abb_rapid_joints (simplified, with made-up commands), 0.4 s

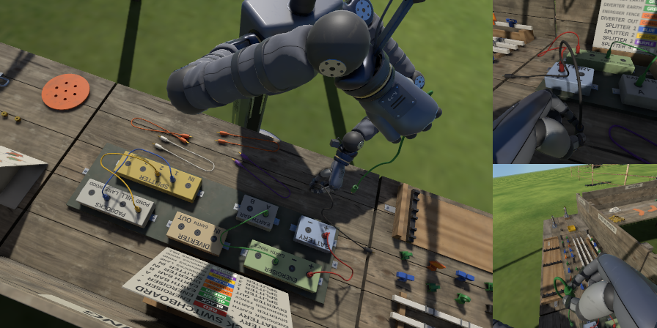R joints 134 42 -84 69 125 -81 46, 514 -154 700, -12 66 -74, 98 18 0, 2, tips 18 35 124, 19 59 126, 7 46 62, -10 43 56, -22 42 50. L joints 58 33 -96 106 26 -30 94, 441 -66 55, -22 -60 -77, -94 33 1, 2, tips 15 -34 124, 16 -57 125, 6 -45 63, -10 -43 55, -22 -42 51. Torso joints 793. Base. Camera 613 -564 1081, -33 28 -90, 50 86 9
T_ROB_R: MoveAbsJ [134.2,42.3,-83.8,68.8,124.9,-81.2,46.3], v10, fine, tool0;
T_ROB_R: g_MoveTo 2.0;
T_ROB_R: Set_thumb [18.1,35.1,124.3];
T_ROB_R: Set_index [18.6,58.6,126.3];
T_ROB_R: Set_middle [6.9,45.5,62.1];
T_ROB_R: Set_ring [-10.1,42.9,55.7];
T_ROB_R: Set_little [-21.9,41.9,50.4];
T_ROB_L: MoveAbsJ [58.2,32.8,-96.0,106.0,26.5,-29.5,93.5], v10, fine, tool0;
T_ROB_L: g_MoveTo 2.4;
T_ROB_L: Set_thumb [15.2,-33.6,123.8];
T_ROB_L: Set_index [16.1,-57.2,125.3];
T_ROB_L: Set_middle [6.2,-44.8,62.6];
T_ROB_L: Set_ring [-10.4,-43.3,55.4];
T_ROB_L: Set_little [-22.0,-42.1,50.7];
Set_torso [792.8];
Set_base [0.0,0.0,0.0];

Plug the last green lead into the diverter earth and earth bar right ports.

T_ROB_R: g_MoveTo 0.0;
T_ROB_R: Set_thumb [20.3,59.0,114.7];
T_ROB_R: Set_index [19.8,34.7,115.4];
T_ROB_R: Set_ring [-10.3,42.3,56.0];
T_ROB_R: Set_little [-21.0,41.1,51.1];
T_ROB_L: g_MoveTo 0.0;
T_ROB_L: Set_thumb [17.9,-55.2,115.4];
T_ROB_L: Set_index [20.0,-36.4,115.5];
T_ROB_L: Set_middle [6.2,-44.8,62.4];
T_ROB_L: Set_ring [-10.6,-43.7,55.2];
T_ROB_L: Set_little [-21.5,-42.0,50.7];
